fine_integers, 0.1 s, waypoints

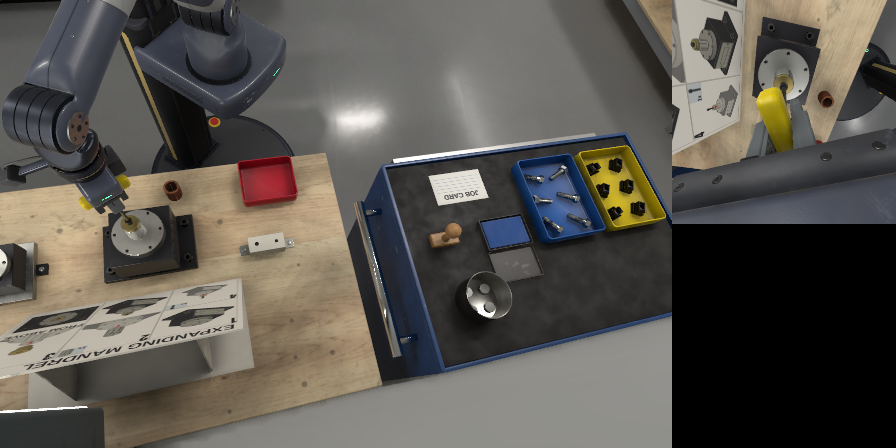R 229 -474 251, 0 -1 -100, -95 31 0, 17. Base. Camera 631 -583 936, -9 39 -92, 84 52 14
22910,-47351,25069,18398,-25397,65,1725,0,0,0

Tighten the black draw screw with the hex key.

22940,-47365,24583,21563,-22786,67,2,-6,-9,0
